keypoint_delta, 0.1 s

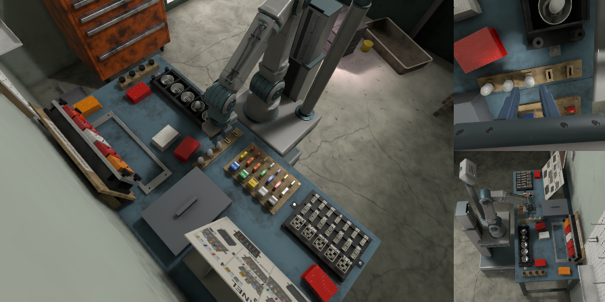R 10 791 469, 0 100 1, 77 -1 64, 32. Base. Camera 873, 4 88 47, 100 -5 0

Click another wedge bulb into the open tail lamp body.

R499521502 B500500500
